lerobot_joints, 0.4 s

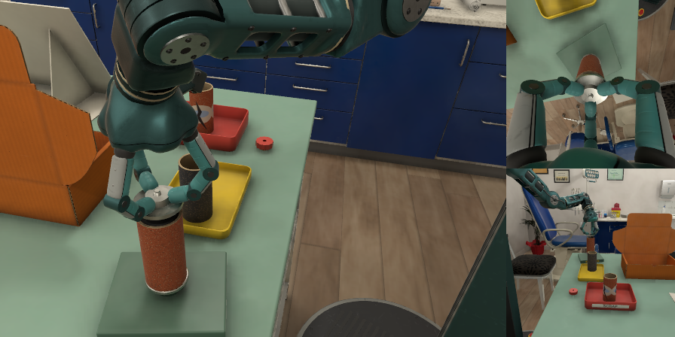R joints -76 42 57 -41 -100 -92, 270 482 1016, 0 0 -100, -95 32 0, 22, tips 0 -20 135, 17 10 135, -16 9 136. Torso joints 834. Base. Camera -33 720 1320, 48 -67 -56, -80 -60 4
{"j1.pos": -76.3, "j2.pos": 42.2, "j3.pos": 57.0, "j4.pos": -40.6, "j5.pos": -100.1, "j6.pos": -92.3, "grip.pos": 15, "thumb_x.pos": 0.0, "thumb_y.pos": -19.8, "thumb_z.pos": 135.2, "index_x.pos": 17.2, "index_y.pos": 9.9, "index_z.pos": 135.4, "middle_x.pos": -16.1, "middle_y.pos": 9.3, "middle_z.pos": 135.5, "t1.pos": 834.3, "forward.pos": 0.0, "left.pos": 0.0, "turn_left.pos": 0.0}

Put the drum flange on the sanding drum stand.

{"j1.pos": -76.3, "j2.pos": 42.1, "j3.pos": 55.1, "j4.pos": -40.5, "j5.pos": -98.6, "j6.pos": -91.0, "grip.pos": 5, "thumb_x.pos": 0.0, "thumb_y.pos": -15.9, "thumb_z.pos": 133.0, "index_x.pos": 9.7, "index_y.pos": 5.8, "index_z.pos": 131.0, "middle_x.pos": -9.0, "middle_y.pos": 4.8, "middle_z.pos": 131.0, "t1.pos": 834.4, "forward.pos": -0.1, "left.pos": 0.0, "turn_left.pos": 0.0}
